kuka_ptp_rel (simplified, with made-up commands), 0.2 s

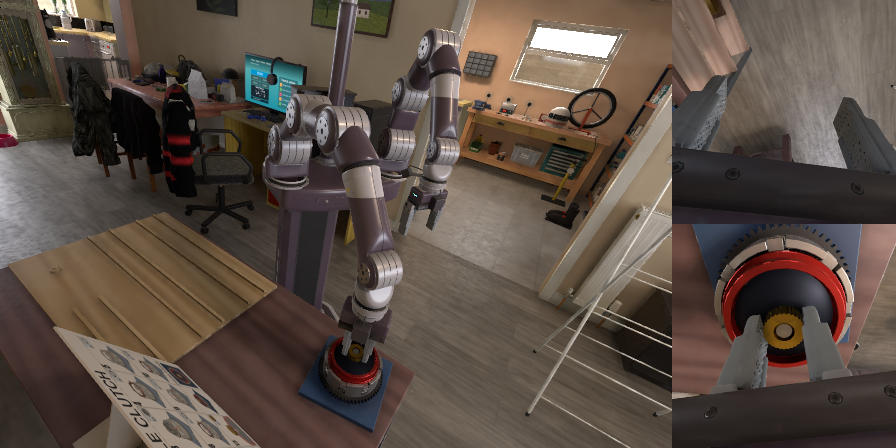R joints 0 48 25 66 0 41 45, 546 -194 106, 0 0 -100, 71 70 0, 33. L joints -17 3 25 121 0 32 17, 333 109 238, 0 0 -100, 0 100 0, 94. Torso joints 788. Base. Camera 867 -502 665, -73 46 -51, 45 88 15

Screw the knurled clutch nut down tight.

R: PTP_REL {A1 0.07, A2 -0.04, A3 0.03, A4 0.03, A5 0.07, A6 0.01, A7 24.13}
R: GRIP(1.0)
L: PTP_REL {A1 -0.05, A2 -0.04, A3 0.00, A4 0.03, A5 -0.02, A6 -0.01, A7 0.06}
